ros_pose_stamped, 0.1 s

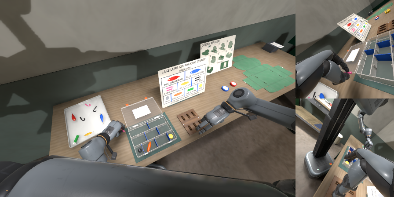R 376 -300 155, -6 5 -100, -50 86 7, 96, tips 17 -13 122, 29 105 124, 6 107 125, -13 40 66. L 328 187 99, 29 -9 -95, -92 24 -30, 0, tips 17 -37 123, 24 -54 125, 6 -44 70, -13 -41 62. Base. Head 6 54. Camera 122 7 729, 58 6 -81, 10 -99 0
right_pose: {position: {x: 0.3761, y: -0.2998, z: 0.1548}, orientation: {x: 0.260, y: -0.965, z: -0.030, w: 0.021}}
right_gripper: {position: 0.0960}
right_thumb: {thumb_x: 0.0170, thumb_y: -0.0131, thumb_z: 0.1217}
right_index: {index_x: 0.0289, index_y: 0.1046, index_z: 0.1240}
right_middle: {middle_x: 0.0056, middle_y: 0.1069, middle_z: 0.1248}
right_ring: {ring_x: -0.0131, ring_y: 0.0401, ring_z: 0.0664}
left_pose: {position: {x: 0.3277, y: 0.1869, z: 0.0995}, orientation: {x: -0.605, y: 0.781, z: -0.127, w: 0.086}}
left_gripper: {position: 0.0000}
left_thumb: {thumb_x: 0.0171, thumb_y: -0.0368, thumb_z: 0.1231}
left_index: {index_x: 0.0241, index_y: -0.0541, index_z: 0.1245}
left_middle: {middle_x: 0.0056, middle_y: -0.0439, middle_z: 0.0701}
left_ring: {ring_x: -0.0133, ring_y: -0.0413, ring_z: 0.0619}
base: {forward: 0.0000, left: 0.0000, turn_left: 0.000}
head: {pan: 0.105, tilt: 0.946}

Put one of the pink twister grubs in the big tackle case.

right_pose: {position: {x: 0.3764, y: -0.2998, z: 0.1547}, orientation: {x: 0.260, y: -0.965, z: -0.030, w: 0.021}}
right_thumb: {thumb_x: 0.0173, thumb_y: -0.0129, thumb_z: 0.1216}
right_index: {index_x: 0.0295, index_y: 0.1061, index_z: 0.1229}
right_middle: {middle_x: 0.0056, middle_y: 0.1071, middle_z: 0.1248}
right_ring: {ring_x: -0.0131, ring_y: 0.0402, ring_z: 0.0664}
left_pose: {position: {x: 0.3104, y: 0.1369, z: 0.0992}, orientation: {x: -0.524, y: 0.845, z: -0.095, w: 0.045}}
left_thumb: {thumb_x: 0.0177, thumb_y: -0.0391, thumb_z: 0.1225}
left_index: {index_x: 0.0243, index_y: -0.0525, index_z: 0.1239}
left_middle: {middle_x: 0.0056, middle_y: -0.0438, middle_z: 0.0706}
left_ring: {ring_x: -0.0132, ring_y: -0.0413, ring_z: 0.0618}
